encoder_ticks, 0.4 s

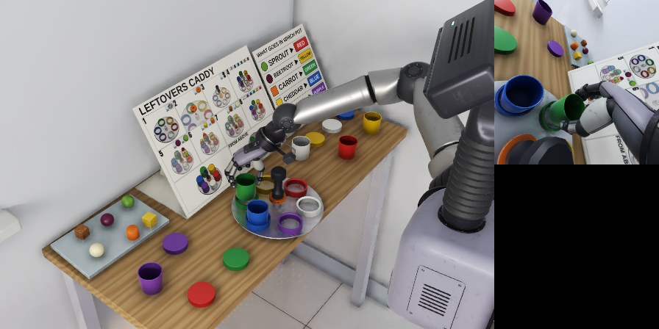R joints 118 53 42 93 -66 -29 -12, 564 -201 74, 0 0 -100, 82 58 0, 43, tips 12 12 104, 20 68 105, 6 68 105, -9 36 47. Torso joints 744. Base. Camera -5 694 950, 42 -67 -61, -85 -53 0
3393,2650,2525,3101,1302,1719,1915,43,12,12,104,20,68,105,6,68,105,-9,36,47,744,0,0,2048

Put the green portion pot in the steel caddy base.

3390,2654,2523,3102,1301,1723,1911,28,16,46,94,18,49,101,5,50,100,-8,36,47,744,0,0,2048
